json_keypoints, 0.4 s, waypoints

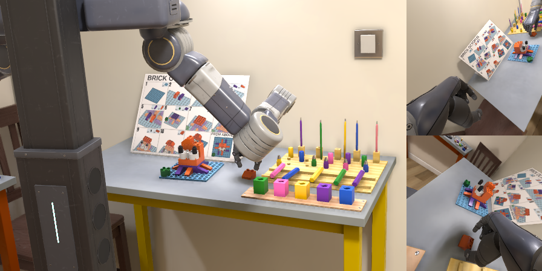R 392 -319 41, 0 0 -100, 37 93 0, 27, tips 15 17 124, 15 76 126, 7 43 74, -10 40 66, -21 39 60. L 401 320 312, 0 0 -100, -82 57 -1, 12, tips 15 -28 124, 16 -67 126, 6 -43 74, -10 -40 66, -21 -39 59. Base. Camera -1179 -675 600, 92 29 -27, 28 -96 -7
{"right": {"points": [392.6, -319.8, 160.9, 383.5, -341.1, 40.9, 400.7, -297.3, 41.0], "thumb": [15.0, 17.5, 124.2], "index": [15.4, 76.1, 125.7], "middle": [6.6, 43.1, 73.9], "ring": [-9.7, 39.9, 66.3], "little": [-21.3, 38.7, 59.9]}, "left": {"points": [400.9, 320.3, 431.9, 388.0, 329.0, 311.8, 414.5, 310.6, 312.0], "thumb": [15.0, -27.6, 123.9], "index": [15.7, -66.5, 125.8], "middle": [6.1, -43.3, 73.8], "ring": [-10.2, -40.3, 65.8], "little": [-21.3, -39.5, 59.1]}, "base": [0.0, 0.0, 0.000]}

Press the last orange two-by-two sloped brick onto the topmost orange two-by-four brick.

{"right": {"points": [392.7, -319.8, 140.1, 383.6, -341.3, 20.0, 400.9, -297.2, 20.1], "thumb": [15.1, 17.0, 124.9], "index": [15.5, 76.2, 125.7], "middle": [6.6, 43.1, 74.0], "ring": [-9.8, 40.4, 65.6], "little": [-21.1, 38.6, 60.0]}, "left": {"points": [400.8, 320.5, 431.9, 387.9, 329.3, 311.8, 414.6, 310.7, 311.9], "thumb": [15.1, -27.7, 123.9], "index": [15.5, -66.5, 125.8], "middle": [6.6, -43.2, 74.1], "little": [-21.0, -39.5, 59.3]}, "base": [0.0, -0.1, 0.000]}
